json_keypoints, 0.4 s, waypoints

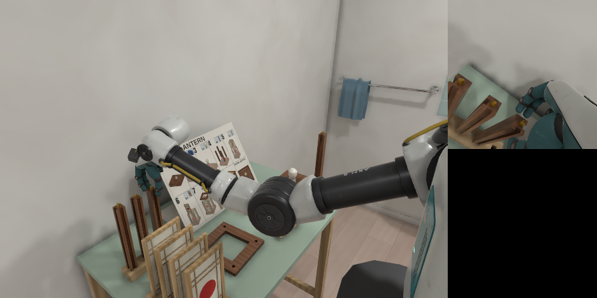R 699 -186 247, 0 -1 -100, 99 -16 0, 37, tips 15 20 124, 24 73 125, 6 73 125, -10 41 66, -21 40 59. Base. Camera 123 332 714, 48 -77 -43, -86 -51 -4
{"arm": {"points": [699.1, -185.4, 367.1, 670.3, -181.6, 247.2, 727.0, -190.8, 247.0], "thumb": [14.8, 20.4, 124.2], "index": [23.6, 72.7, 125.1], "middle": [6.1, 72.9, 125.4], "ring": [-9.7, 40.7, 65.6], "little": [-21.5, 39.5, 59.1]}, "base": [0.0, 0.0, 0.000]}

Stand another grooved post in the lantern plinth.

{"arm": {"points": [698.7, -185.1, 351.5, 676.5, -182.4, 231.5, 720.4, -189.5, 231.4], "thumb": [14.9, 27.8, 124.3], "index": [23.7, 65.9, 125.1], "middle": [6.1, 64.4, 125.4], "ring": [-9.7, 40.8, 65.8], "little": [-21.1, 39.7, 58.3]}, "base": [-0.1, 0.1, 0.000]}
